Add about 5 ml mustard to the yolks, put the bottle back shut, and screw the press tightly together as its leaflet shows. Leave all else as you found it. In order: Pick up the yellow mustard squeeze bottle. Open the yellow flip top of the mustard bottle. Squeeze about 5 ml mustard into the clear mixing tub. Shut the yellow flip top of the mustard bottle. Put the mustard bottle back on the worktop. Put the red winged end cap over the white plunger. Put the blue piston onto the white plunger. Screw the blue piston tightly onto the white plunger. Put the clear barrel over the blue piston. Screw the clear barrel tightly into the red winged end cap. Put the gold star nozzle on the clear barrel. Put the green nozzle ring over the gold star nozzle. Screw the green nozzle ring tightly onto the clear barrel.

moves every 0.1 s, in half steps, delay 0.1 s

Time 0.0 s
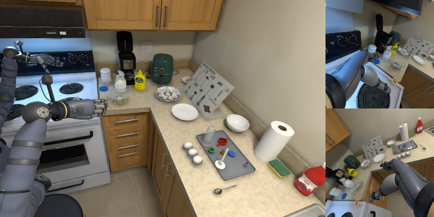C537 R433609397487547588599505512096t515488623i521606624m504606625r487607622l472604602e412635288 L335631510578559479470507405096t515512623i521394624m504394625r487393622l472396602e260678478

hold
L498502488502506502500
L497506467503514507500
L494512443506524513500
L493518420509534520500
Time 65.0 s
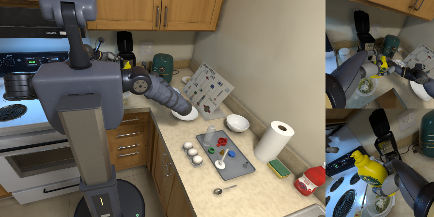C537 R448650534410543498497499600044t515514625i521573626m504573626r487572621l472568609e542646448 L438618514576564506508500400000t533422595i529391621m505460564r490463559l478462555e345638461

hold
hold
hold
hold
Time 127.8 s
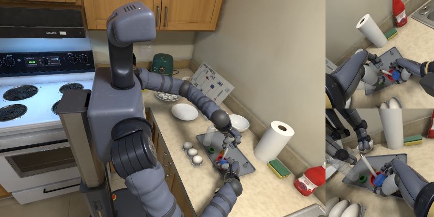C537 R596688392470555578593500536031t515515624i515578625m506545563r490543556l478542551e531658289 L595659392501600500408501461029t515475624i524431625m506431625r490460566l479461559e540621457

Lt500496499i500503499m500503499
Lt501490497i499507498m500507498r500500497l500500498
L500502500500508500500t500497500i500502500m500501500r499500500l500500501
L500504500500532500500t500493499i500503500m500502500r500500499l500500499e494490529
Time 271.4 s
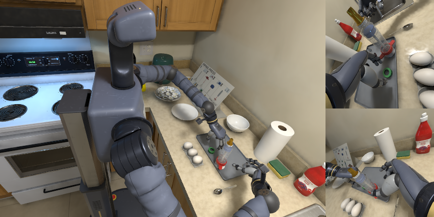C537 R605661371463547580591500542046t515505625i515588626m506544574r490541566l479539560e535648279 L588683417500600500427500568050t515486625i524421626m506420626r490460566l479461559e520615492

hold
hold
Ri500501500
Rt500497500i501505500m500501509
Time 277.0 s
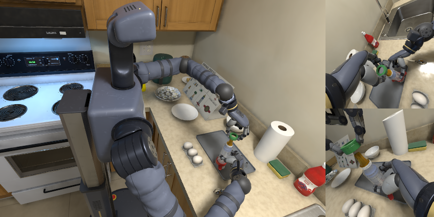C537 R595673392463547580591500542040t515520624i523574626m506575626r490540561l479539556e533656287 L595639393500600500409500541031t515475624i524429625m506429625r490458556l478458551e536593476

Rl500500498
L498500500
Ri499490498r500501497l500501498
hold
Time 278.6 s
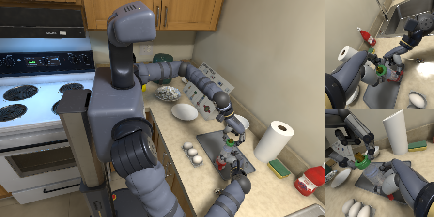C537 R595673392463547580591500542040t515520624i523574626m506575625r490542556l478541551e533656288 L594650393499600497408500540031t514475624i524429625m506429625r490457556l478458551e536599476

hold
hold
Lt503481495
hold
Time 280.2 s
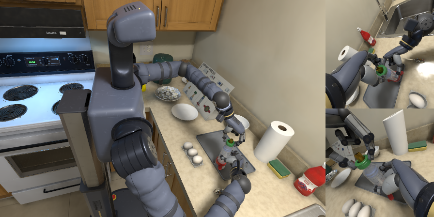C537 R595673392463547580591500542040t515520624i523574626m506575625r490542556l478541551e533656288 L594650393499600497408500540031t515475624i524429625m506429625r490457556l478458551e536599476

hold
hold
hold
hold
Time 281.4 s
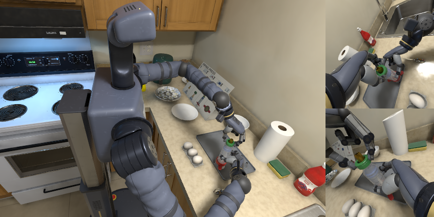C537 R595673392463547580591500542040t515520624i523574626m506575625r490542556l478541551e533656288 L594650393499600497408500540031t515475624i524429625m506429625r490457556l478458551e536599476

hold
hold
hold
hold
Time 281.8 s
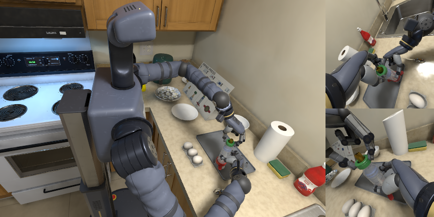C537 R595673392463547580591500542040t515520624i523574626m506575625r490542556l478541551e533656288 L594650393499600497408500540031t515475624i524429625m506429625r490457556l478458551e536599476

hold
L500504500500528500500
L502504500500556500500
L502504502500570502500e495496509
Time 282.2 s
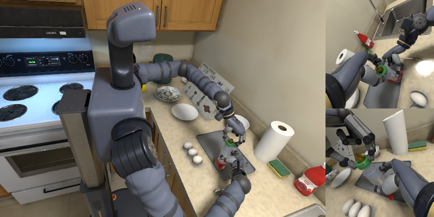C537 R595673392463547580591500542040t515520624i523574625m506575625r490542556l478541551e533656288 L594650392498600498419500558031t515475624i524429625m506429625r490457556l478458551e535600478

L502502502500574500500
L502502498498576500500
L502502498498580500500e514526474
L502502498500584500500
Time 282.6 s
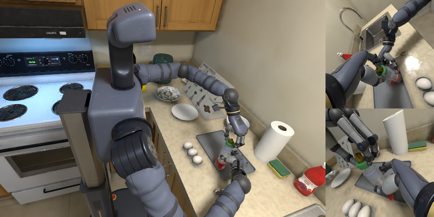C537 R595673392463547580591500542040t515520624i523574625m506575625r490542556l478541551e533656287 L595650393497600499471500596031t516475624i524429625m506429625r490457556l478458551e536602475

L502502498500592500500
L500502498500600500500e537512414
L500502498498596500500
L499500496500580500500t500481495m500507498
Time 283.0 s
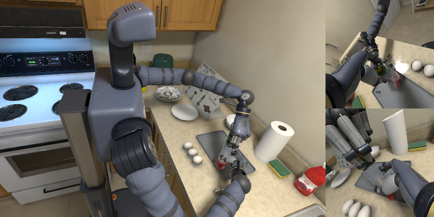C537 R595673392463547580591500542040t515520624i523574625m506575625r490542556l478541551e533656288 L595650393497600500533501594031t516476624i524429625m506430625r490457556l478458551e543605459

L498500498500552500500t500491498i500505499m500504499
L498500500502524500500t500501500i500499500m500499500
L498498502t500502500i500498500m500498500
Lt500503500i500497500m500497500
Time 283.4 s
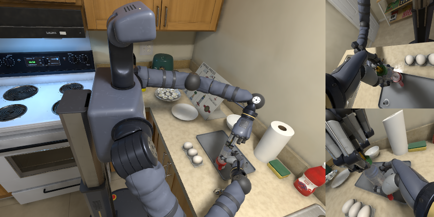C537 R595673392463547580591500542040t515519624i523573625m506574625r490542556l478541551e533656288 L595650392497600501554500584034t516478624i524428625m506428625r490457556l478458551e546604450

L500498502500482500500t500503500i500496500m500496500
L500500500500456500500t499508500i500493500m500493500r500501502l500501502e486500557
L498502502500430498500i500496500r500501504l500501503
L497502504500408498500t499505500i500497500l501502506
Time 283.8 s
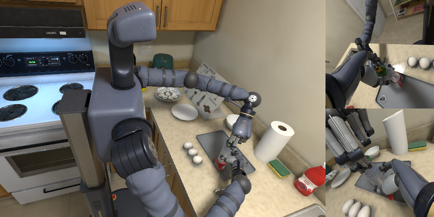C537 R595673392463547580591500542040t515519624i523573625m506574625r490542556l478541551e533656288 L595650392498600501527499596047t515484624i524422625m506422625r490458558l478459552e543605461

L497500504498404498500r500501506l501501503
L496500501499410496500l501502504e467466572
Rt502520495m500491498r499501500l500501500 L496500497501416496500r500501505l501501503
L498500498500422498500r500501503e484446530
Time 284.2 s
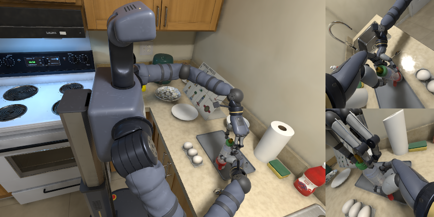C537 R595673392463547580591500542040t515519624i523573625m506575625r490542556l478541551e533656288 L594651393499600501459499591050t515486624i524421625m506421625r490459564l479461557e536599476

L498500498498426500500r500500502l500500502
L498500500498426500500r500500501e500496502
Re500496498 L498500500500420500500e505540493
L500500500500414500500e514556474
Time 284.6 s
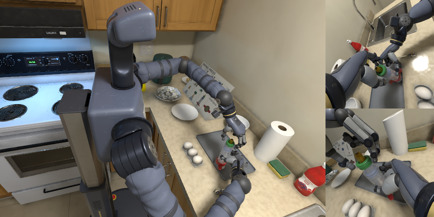C537 R595673392463547580591500542040t515520624i523574625m506575625r490543556l478542551e533656287 L594651393500600500412500547050t515486624i524421625m506421625r490460566l478461559e536597477

L502500498500406500500
L502500498502398500500t500498500i500501500m501502500
L500500498502406500500t500490500i500510500m501510500
L500500498502424500500t500488500i500512500m500512500
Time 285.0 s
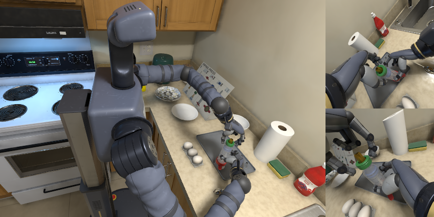C537 R595673392463547580591500542040t515520624i523574625m506575625r490543556l478542551e533656287 L594651392500600499401500487045t515484624i524423625m507423625r490460566l478461559e541602466

L500500500502452500500t500498500i500501500m500501500
L498500502502480502500t500494499i499501500m500502499r500500499l501500499
Lt502487497i499504499m500506497r500500497l501500497
Lt502479495i499510498m499511497
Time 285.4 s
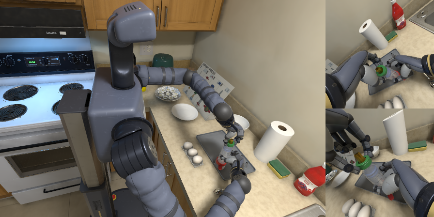C537 R595673392463547580591500542040t515520624i523574625m506575625r490543556l478542551e533656287 L594651392500600500406500466034t515477624i523428625m507427625r490460565l479461558e543603460

Lt502482495r500500497
L500500498500506500500t501482495i499510498m499511497r500500497l501500498
L500500498500530500500m500511497l501499498
L498500502500556500500r500500497l501499498
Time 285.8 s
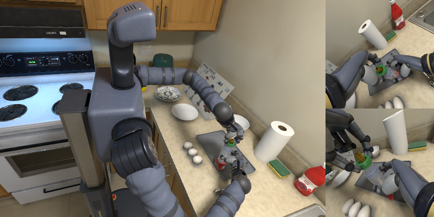C537 R595673392463547580591500542040t515520624i523574625m506575625r490543556l478542551e533656287 L594651392500600500403500475031t516475624i524430625m506429625r490460561l479461555e542603462

L497500504498582500500r500500497l500500498e472496565
L497500504498598502500
L500500502498596500500m500510497r500499497l500500498
L500500500498590500500e478490539
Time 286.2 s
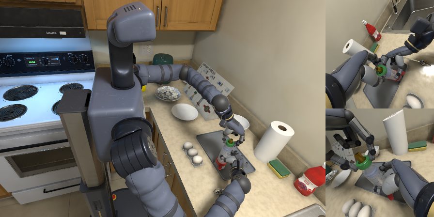C537 R595673392463547580591500542040t515519624i523574625m506575625r490543556l478542551e533656287 L594651393499600500408499540031t516476624i523430625m506429625r490460559l479461553e536603475

L500500498498584500500
L500500498498580500500t500482495r500499499l500499499
L502500500498580500500
L502500502498582500500
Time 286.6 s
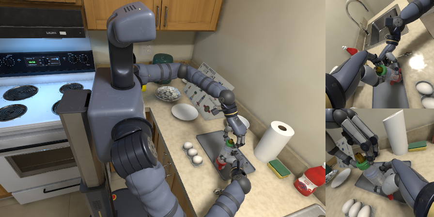C537 R595673392463547580591500542040t515519624i523574625m506575625r490543556l478542551e533656287 L594651392499600500449500586031t515476624i523430625m506429625r490458557l479459552e535604477

L500500500500584500500r499499499l500499499e520514462
L500500498500590500500
L500500498500600500500
L500500498498598500500
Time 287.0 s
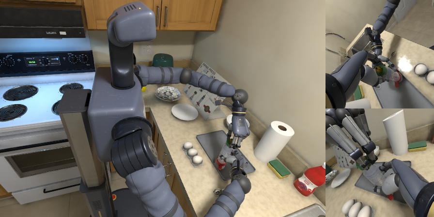C537 R595673392463547580591500542040t515519624i523574625m506575625r490543556l478542551e533656287 L594651393499600500515500599031t515476624i524430625m506429625r490458556l478458551e541607465

L500500498498582500500e531488413
L498500500500558500500t500490498i500505499m500506498
L498500500502530498500t500499500i500501500m500501500
Lt500501500i500498500m500498500
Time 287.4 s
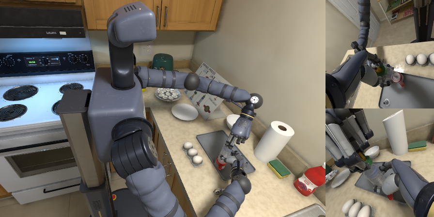C537 R595673392463547580591500542040t515519624i523574625m506575625r490543556l478542551e533656287 L595651392499600499556501583032t515477624i524430625m506429625r490458556l478458551e545605451

L500500502t500502500i500497500m500497500
L500500502500486500500t500503500i500496500m500496500
L500500500500460500500t500507500i500493500m500493500r500501502l500501501
L500500502500436500500t500507500r500501504l500501504
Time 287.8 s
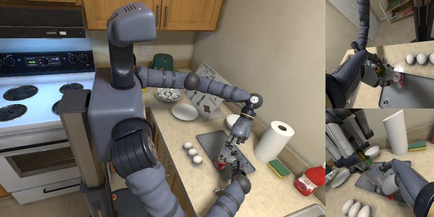C537 R595673392463547580591500542040t515519624i523574625m506575625r490543556l478542551e533656287 L595651392500600500545500589041t515481624i524425625m506424625r490458556l478459551e544606456

L497500504500414500500t500505500l500501503e467500592
L498500502500402500500i500498500r500501507l501501505
L498498500500406500500
L498498498500414500500l500500503
